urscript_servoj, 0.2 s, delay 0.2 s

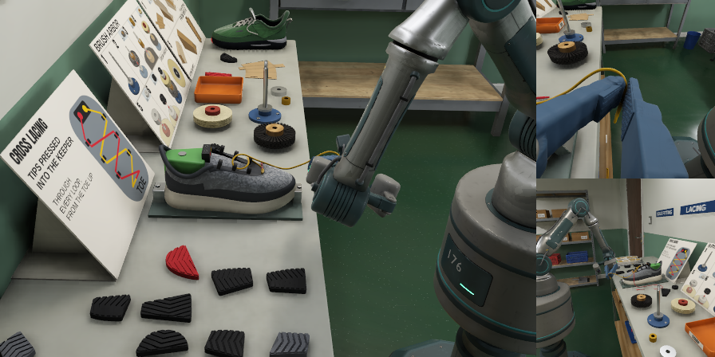R joints -3 37 120 -54 84 -3, 381 -180 932, -44 -84 -32, -81 53 -27, 4. Torso joints 118. Base. Camera 849 650 1502, -29 -79 -54, -94 34 2
servoj([-0.0603, 0.6505, 2.0920, -0.9486, 1.4644, -0.0525])
rq_move(245)
set_torso([0.118])
set_base([0.000, 0.000, 0.0000])

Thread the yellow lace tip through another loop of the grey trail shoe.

servoj([0.1468, 0.5135, 1.8526, -0.5186, 1.4633, -0.2637])
rq_move(244)
